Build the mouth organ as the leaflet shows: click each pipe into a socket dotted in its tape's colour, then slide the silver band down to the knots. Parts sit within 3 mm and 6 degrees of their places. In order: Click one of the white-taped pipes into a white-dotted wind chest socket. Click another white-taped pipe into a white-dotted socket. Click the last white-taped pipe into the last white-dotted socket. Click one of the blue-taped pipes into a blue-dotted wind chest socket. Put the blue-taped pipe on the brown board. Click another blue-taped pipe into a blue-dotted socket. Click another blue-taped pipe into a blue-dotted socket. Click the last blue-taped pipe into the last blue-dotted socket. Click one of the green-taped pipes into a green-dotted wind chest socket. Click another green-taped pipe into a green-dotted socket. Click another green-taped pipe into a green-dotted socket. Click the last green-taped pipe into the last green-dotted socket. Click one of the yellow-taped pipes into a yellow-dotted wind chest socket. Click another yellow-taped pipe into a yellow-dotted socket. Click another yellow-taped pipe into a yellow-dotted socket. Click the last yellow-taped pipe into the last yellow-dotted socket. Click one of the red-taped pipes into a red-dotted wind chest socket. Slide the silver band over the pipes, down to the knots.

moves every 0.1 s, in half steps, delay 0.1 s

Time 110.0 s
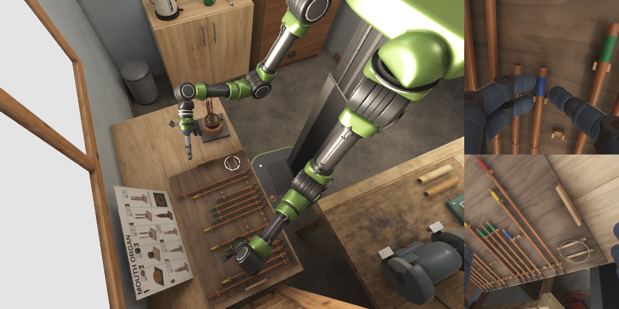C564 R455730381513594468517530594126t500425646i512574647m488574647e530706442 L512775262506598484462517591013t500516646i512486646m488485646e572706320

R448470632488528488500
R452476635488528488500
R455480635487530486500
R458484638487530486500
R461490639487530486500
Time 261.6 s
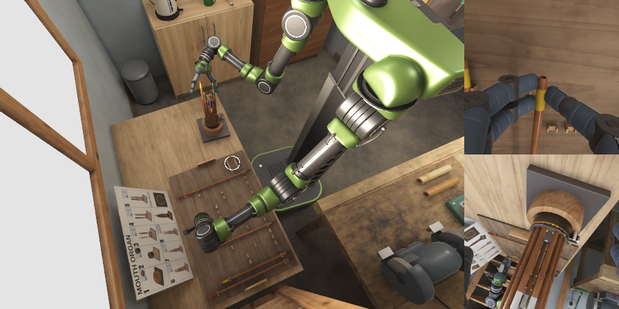C564 R463744465501573432582539543126t500425646i512574647m488574647e548728466 L470767292492600503466494594004t500510645i512489647m488489647e554716321

L486380571507518532500t500488494i500511495m500511495
L484382581508518534500t500486494i500512495m500512495
L483386588508518534500m500513495
L483390593508518534500
L484394599507518532500i500512495
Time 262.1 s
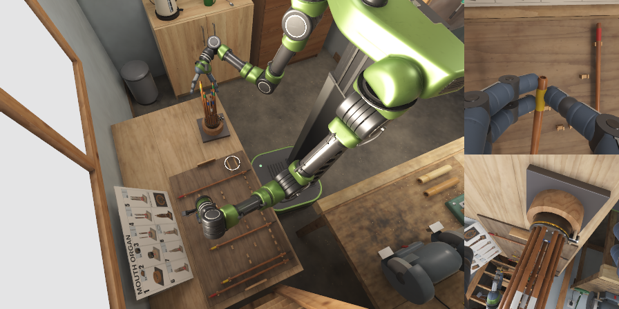C564 R463744465501573432582539543126t500425646i512574647m488574647e548728466 L466744307469595509480484597004t500510645i512490647m488489647e558719327

L485396601507518532500
L486400605507518532500
L487402606506518535500
L488406608506518535500
L489408610506520535500
